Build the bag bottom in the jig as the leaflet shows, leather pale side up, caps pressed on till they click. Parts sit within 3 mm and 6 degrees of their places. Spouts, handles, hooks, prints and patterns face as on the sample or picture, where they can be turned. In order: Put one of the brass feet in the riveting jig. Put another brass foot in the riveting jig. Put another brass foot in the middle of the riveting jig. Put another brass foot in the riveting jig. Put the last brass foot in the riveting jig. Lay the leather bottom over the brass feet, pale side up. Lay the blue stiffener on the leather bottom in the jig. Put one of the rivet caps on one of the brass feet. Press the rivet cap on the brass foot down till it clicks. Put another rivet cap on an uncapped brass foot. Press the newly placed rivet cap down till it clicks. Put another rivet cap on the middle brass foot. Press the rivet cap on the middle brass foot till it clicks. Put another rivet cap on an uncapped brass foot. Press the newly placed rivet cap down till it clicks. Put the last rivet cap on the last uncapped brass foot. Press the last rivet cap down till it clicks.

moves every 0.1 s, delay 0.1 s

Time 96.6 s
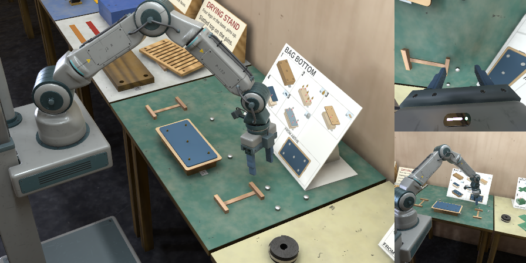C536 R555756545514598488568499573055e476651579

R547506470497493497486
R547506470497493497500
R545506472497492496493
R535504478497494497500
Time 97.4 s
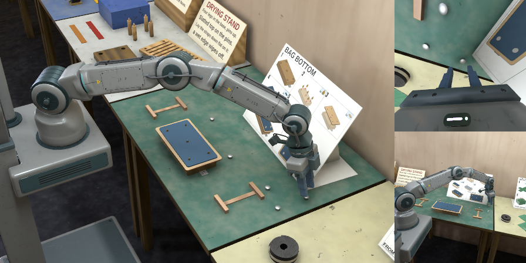C536 R581760527522596485556500583034e488680564

hold
hold
hold
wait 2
R501508503500500500497
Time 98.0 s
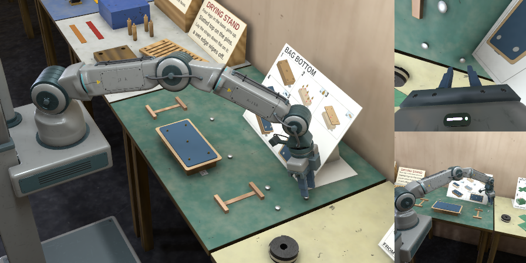C536 R582760527523596485556500583034e488680564

R502516506500500500491
R502520505
R501517502
R500510500
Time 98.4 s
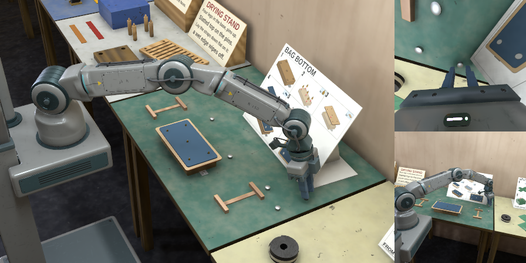C536 R582766529522596485556500583025e489685564

hold
R499501500
R500501500500500500475
R500500500
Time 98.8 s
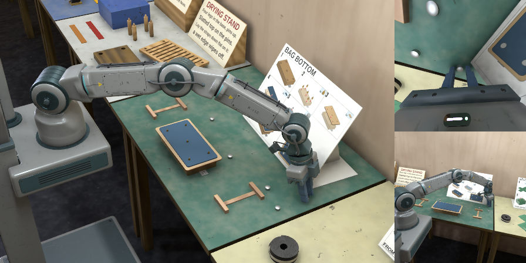C536 R582768529523596485556500583025e489685564

hold
hold
hold
hold
R495488503
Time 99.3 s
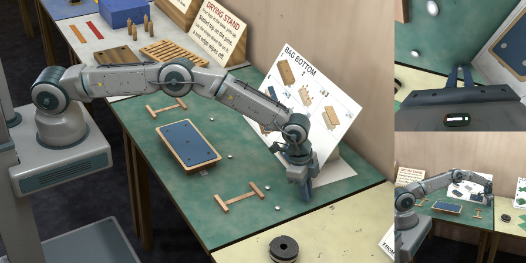C536 R582768529523596485556500583014e489685564

R487477506
R473477514
R460486522
R453489526
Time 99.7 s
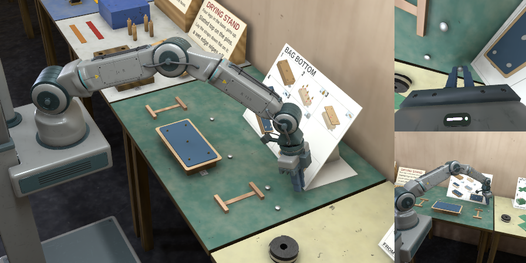C536 R572760535523596485556500583013e483665571

R451490526
R450491525500500501500
R451492526
R451491526
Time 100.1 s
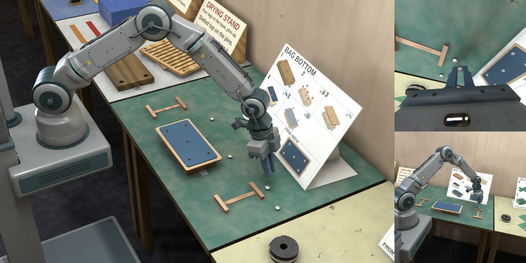C536 R551756546523596484556500583013e471645580

R451491526
R451491526
R451491526
R451491525
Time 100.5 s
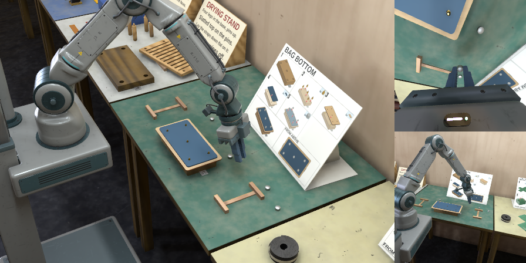C536 R530751558523596484556500583013e458632587

R453492524
R462493520
R474495514
R486498508
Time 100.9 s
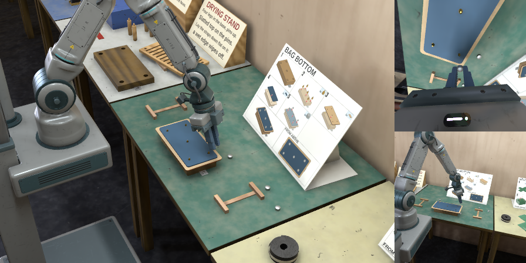C536 R514748566523596484556500583013e448625592

R494499503
hold
hold
R500500500
hold
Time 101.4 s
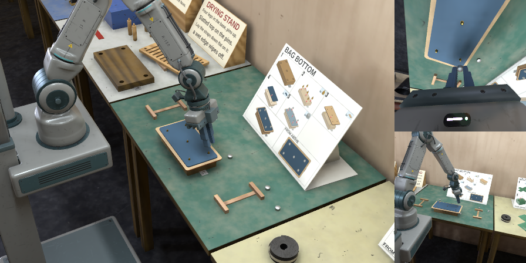C536 R512748568523596484556500583013e445623593

hold
R500508500
R500515501
R500515501
R500512501
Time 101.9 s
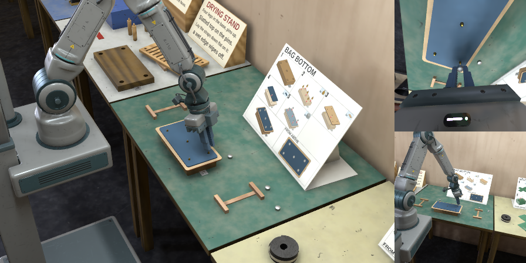C536 R512752568522596484556500583013e447625593

R500510500
R500509500500500500510
hold
hold
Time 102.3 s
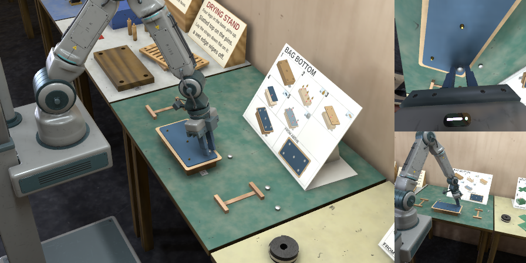C536 R512756568522596484556500583023e451627593

R500500500
R500500500
R500498500503500504500
R499496501505500508500
R499495500507500511500
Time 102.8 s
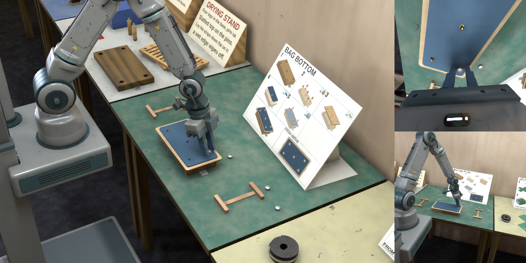C536 R512756568519597487556500583023e451627590

R499494501509500513500
R499494500508500511500
R500496500506500508500
R500498501
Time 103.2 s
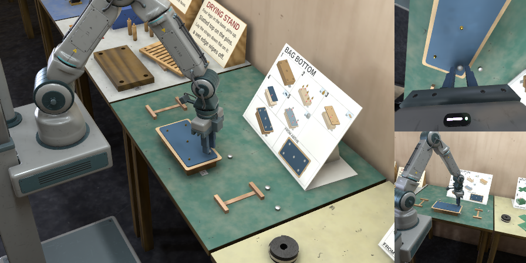C536 R511753568503600498556500583023e454628584

R500499500501500502500
hold
R500500500500500500476
hold
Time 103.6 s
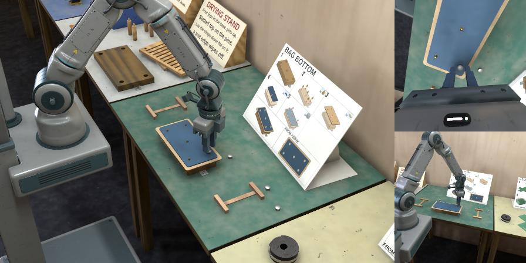C536 R511753568500600500556500583023e454628584

hold
hold
R500503500
R500509500
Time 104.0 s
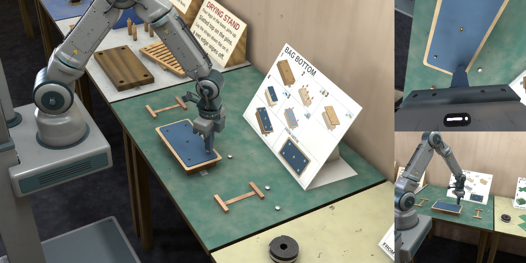C536 R511753569500600500556500583000e454629584

R500513500
R499514500
R499516500
hold
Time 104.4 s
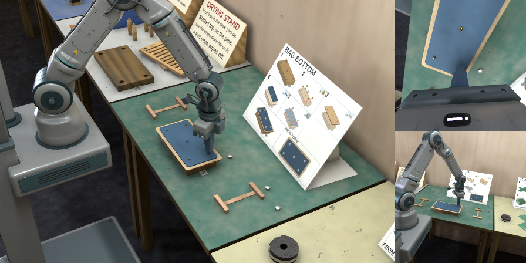C536 R511755569501600500556500583000e456629584

hold
R502504498500500501510
R507494494500498501534
R521492485500494500500
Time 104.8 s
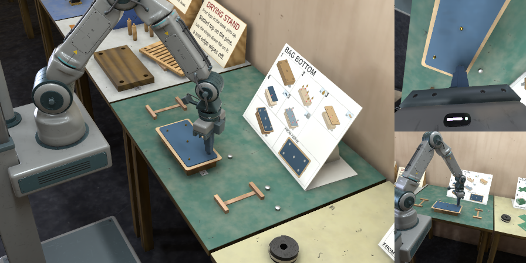C536 R512755568500600500556500583023e456630583

R534493476500489500500
R542502471500486500500
R545508470500485500500
R543509471500485500500
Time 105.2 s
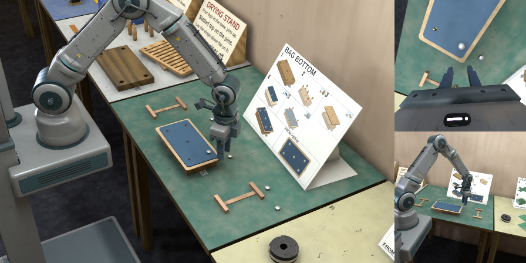C536 R527754557500600500541500591034e465638576

R543510471500486499500
R543510472500486499500
R541510473500487500500
R532508478499490500500
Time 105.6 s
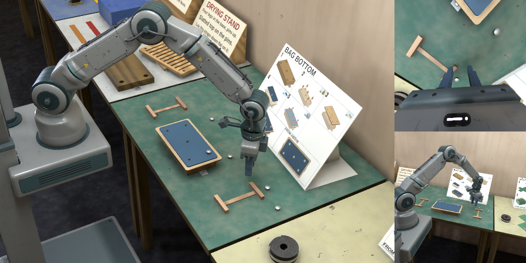C536 R546758545499600500520500598034e476653566

R522505485499493499500
R512501493500496499500
R505501497
R502501499500499499500
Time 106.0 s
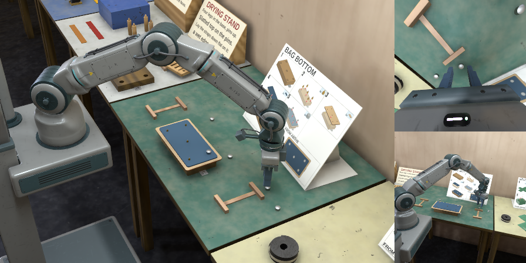C536 R554760539499600500511500599034e480660563

R501500500
hold
hold
hold
R501509502500500500497
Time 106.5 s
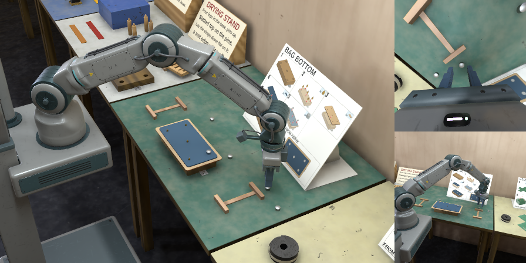C536 R554760539500600500510500599034e480660563

R502517503500500500491
R501520503
R500516501
R499510500
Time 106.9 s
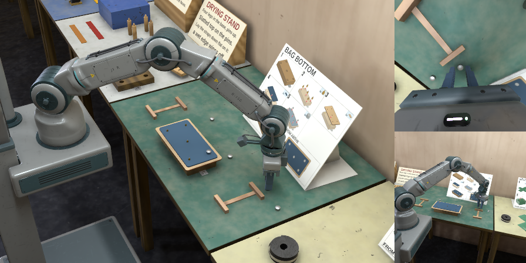C536 R555767540500600500510500599025e482664563

hold
R500500500
R500500500500500500475
hold
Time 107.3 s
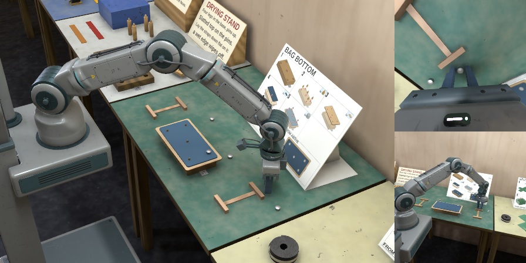C536 R555768540500600500510500599025e482665563

hold
hold
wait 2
R496488501
R489478504
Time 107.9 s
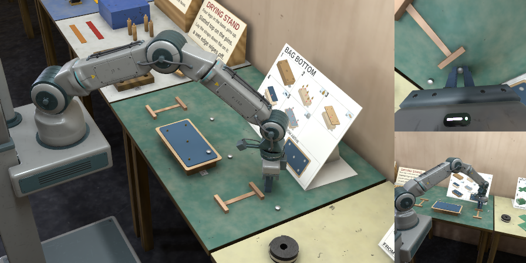C536 R554768540500600500510500599014e481663563

R474477509
R460484514
R454487516
R452488517
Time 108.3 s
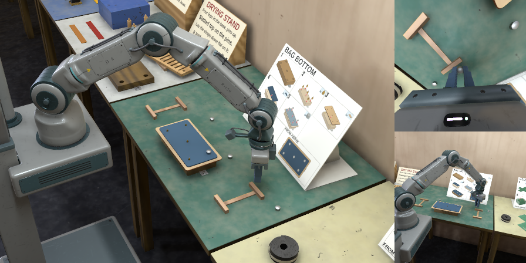C536 R542760544501600500510500599014e472646567

R452488518
R452488517
R453489517
R453489517
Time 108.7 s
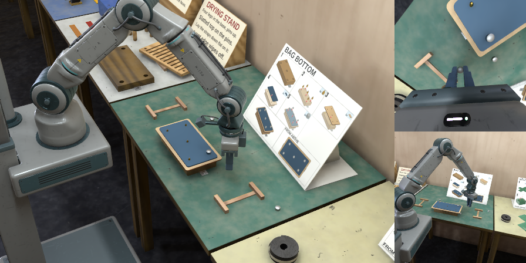C536 R521754552501600500510500599014e459632571

R453489517
R455489516
R465492512
R477495508
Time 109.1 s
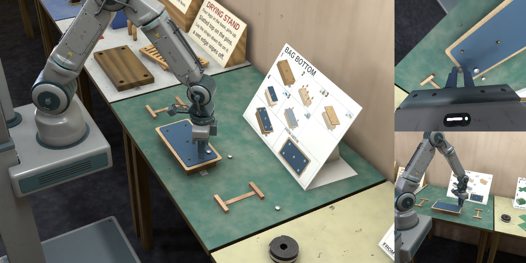C536 R501750559501600500510500599014e445622575

R488497504
R495499502
R498500501
hold
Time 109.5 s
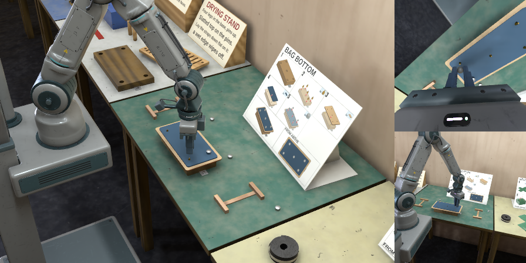C536 R497749561500600500510500599014e443621576

hold
hold
hold
R499507499
R499514499
